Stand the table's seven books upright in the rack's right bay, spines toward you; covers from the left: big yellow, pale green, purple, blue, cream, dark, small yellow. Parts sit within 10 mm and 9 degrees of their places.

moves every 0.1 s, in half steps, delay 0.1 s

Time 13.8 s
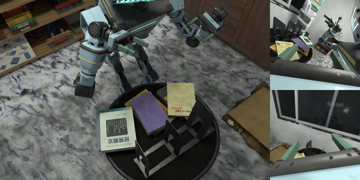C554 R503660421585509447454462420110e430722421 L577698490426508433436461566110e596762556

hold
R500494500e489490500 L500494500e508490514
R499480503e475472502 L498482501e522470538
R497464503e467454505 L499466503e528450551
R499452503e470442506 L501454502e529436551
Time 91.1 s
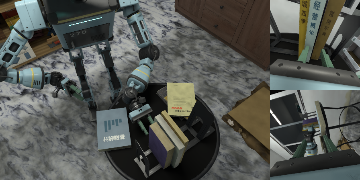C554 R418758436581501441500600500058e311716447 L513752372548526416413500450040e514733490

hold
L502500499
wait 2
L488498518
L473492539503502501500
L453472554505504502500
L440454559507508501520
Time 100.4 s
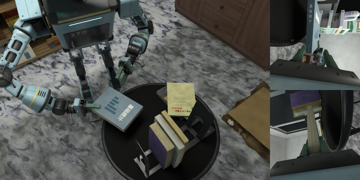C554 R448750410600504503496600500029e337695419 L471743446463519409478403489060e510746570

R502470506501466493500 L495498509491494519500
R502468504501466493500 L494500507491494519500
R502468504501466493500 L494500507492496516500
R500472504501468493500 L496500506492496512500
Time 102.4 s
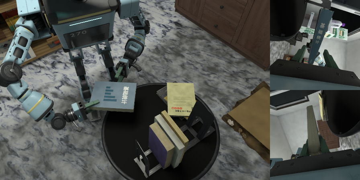C554 R448741411588501547499600500029e353686414 L468742441468499405500400501060e504749568

L484498455
L485500459e472518459
L487500464e476514462
L492498475e485510474
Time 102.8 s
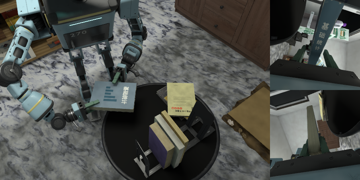C554 R448741411588501547499600500029e353685414 L465741433468499405501400501060e499753558

L495500489e493504488
Le499500498
hold
L500500500498500501460
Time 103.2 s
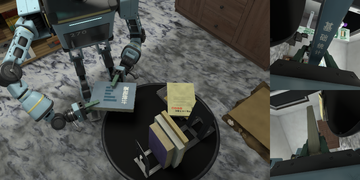C554 R448741411588501547499600500029e353686414 L464741430468499405500400501060e498754557

L500498500498500501460
L500500500500500500460
L500500500500500500461
hold
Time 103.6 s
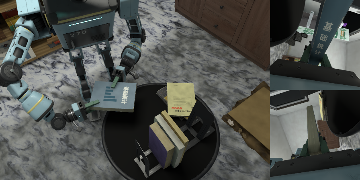C554 R448741411588501547499600500029e353685414 L464741430468499405500400501029e498754556

L500498500500500500500
R499494503505500491500
hold
hold
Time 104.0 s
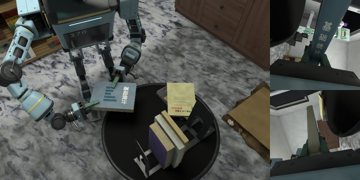C554 R448742411588501547499600500029e353686414 L464741430467499405500400501029e498754556

hold
R501496502500500500530
hold
hold
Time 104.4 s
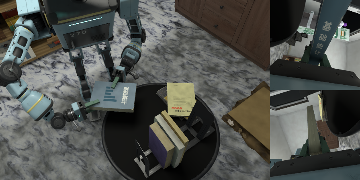C554 R448741411588502547498600499046e353684414 L464742430468500405501400500029e498754556

R498504501
hold
hold
R488500496
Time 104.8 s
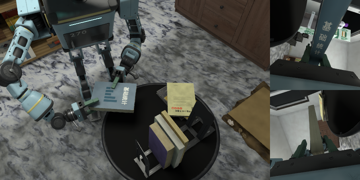C554 R448741411588501547499600500059e353685414 L464742430468501405500400499029e497754556

R471500486
R448500474 L498492496496502495500
R427500465 L501488491495504489500
R427506474499508498500 L505482485496504480500
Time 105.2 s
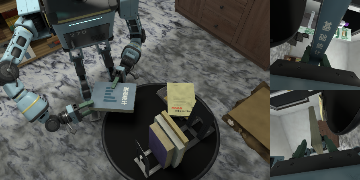C554 R437741406589501546499600500059e347684414 L464741429466502406496400499029e499754555

R445512499499522498500 L509478479497506471500
R467516520500530500500 L509476475495510467500e539498454
R482518531500534500500 L509472475495510467500e544494449
R488520535500536500500 L511474474495508467500e544490449
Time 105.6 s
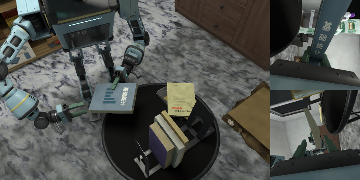C554 R429744408596500527500600500059e332685419 L466737424461511409473404500029e507753545

R487520538500534500500e431532542 L511474474494508466500e541486448
R487520536500534500500e433540547 L511480474494506466500
R486518534500536500500 L513484473495500467500
R486518534500534500500 L515494472497494467500
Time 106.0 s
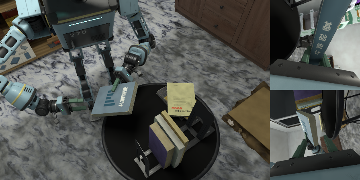C554 R426748416600500501500600500059e318693429 L469733418462522410448415501029e514750534

R485520537500534500500 L515502474498488468500
R485520537500536500500 L517506473496484469500
R483520537500536500500 L517508473497482471500
R483520537498534501500 L516508476497482471500
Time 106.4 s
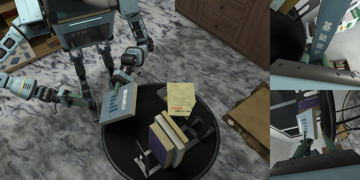C554 R423752424597500475500600501059e310702438 L472735411479530407429430493029e508752528

R483520537498534501500 L516508476497482471500
R482520535500534500500 L516508476497482471500
R484518535500534500500 L516506476496482469500
R487516531499528503500 L516506476496482469500
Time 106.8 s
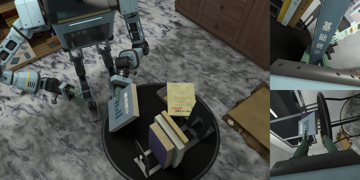C554 R419756432587500451500600501059e310712445 L476738406500533406416449482029e500753523

R489512522499520503500 L517506478497482471500
R493506514500512500500 L517506478499480470500
R497502508499506498500 L517506478498480468500
L514504477496482469500
